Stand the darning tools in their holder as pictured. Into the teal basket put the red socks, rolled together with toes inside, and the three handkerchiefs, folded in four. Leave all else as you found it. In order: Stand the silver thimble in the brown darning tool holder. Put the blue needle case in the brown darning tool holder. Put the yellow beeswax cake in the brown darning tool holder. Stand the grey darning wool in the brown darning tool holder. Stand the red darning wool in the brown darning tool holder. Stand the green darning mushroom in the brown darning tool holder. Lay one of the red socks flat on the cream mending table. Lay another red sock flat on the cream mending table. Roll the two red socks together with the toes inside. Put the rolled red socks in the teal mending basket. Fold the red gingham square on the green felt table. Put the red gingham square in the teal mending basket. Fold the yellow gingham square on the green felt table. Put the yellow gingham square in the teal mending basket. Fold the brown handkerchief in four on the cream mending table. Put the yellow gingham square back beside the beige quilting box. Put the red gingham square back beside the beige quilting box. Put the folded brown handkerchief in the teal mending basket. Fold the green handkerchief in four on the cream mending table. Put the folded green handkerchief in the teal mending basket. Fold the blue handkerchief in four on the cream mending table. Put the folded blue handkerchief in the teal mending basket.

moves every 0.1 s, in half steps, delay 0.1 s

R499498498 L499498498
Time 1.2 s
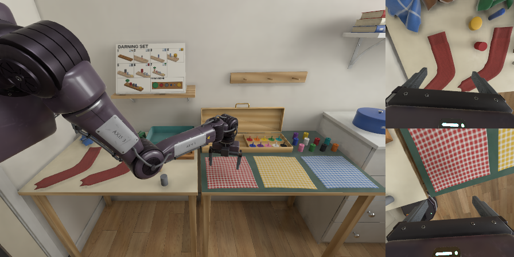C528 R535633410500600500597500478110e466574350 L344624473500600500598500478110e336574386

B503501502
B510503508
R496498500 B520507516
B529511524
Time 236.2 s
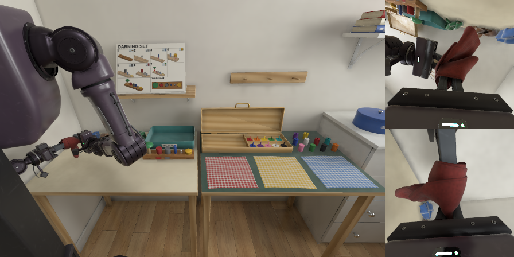C528 R341617454412500548500400500012e449579370 L342616440548500588414521547009e338579321

L487498475
L485500471
L485500471
L484500470502500503500
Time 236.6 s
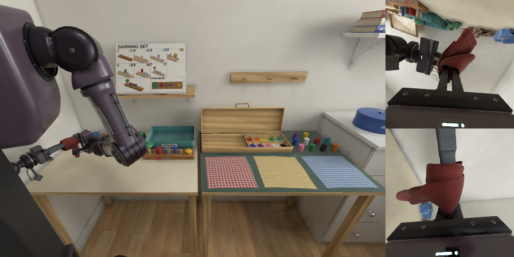C528 R341617454412500548500400500012e449579370 L339616434548500588414521547009e337578318

L483498468504500507500
L482498466507500512500
L484500465510500517500
L485500467511500519500
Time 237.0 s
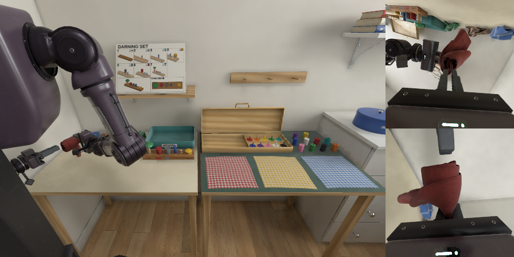C528 R341617454412500548500400500012e449579370 L335616427548500588413513548009e336577313

L485498471511500519500
L484500481507500512500
hold
hold
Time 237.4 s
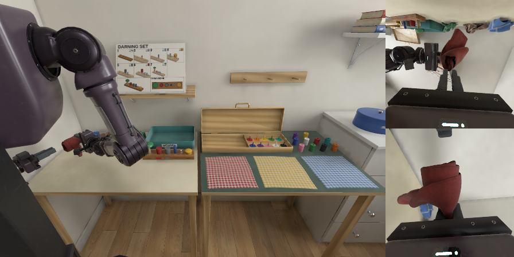C528 R342617454412500548500400500012e449579370 L335616423549500587413500549009e334576309

R494498497
hold
hold
hold
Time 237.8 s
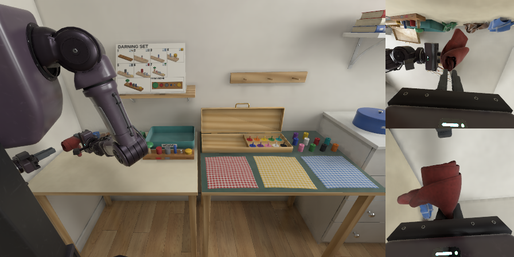C528 R342617454412500548500400500012e449579370 L334616423549500587413500549009e333576309

hold
hold
hold
hold
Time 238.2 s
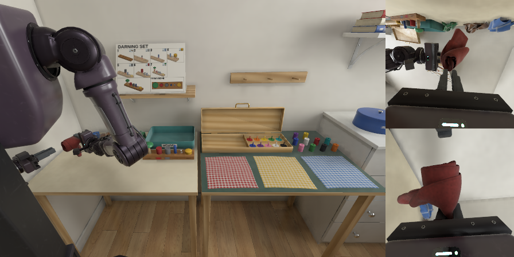C528 R342617454412500548500400500012e449579370 L334616423549500587413500549009e333576309

hold
hold
hold
hold
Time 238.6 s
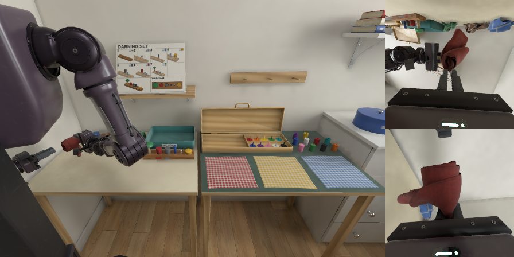C528 R342617454412500548500400500012e449579370 L334616423549500587413500549009e333576309

hold
L500500500
L513500502
L525500504
L534500506
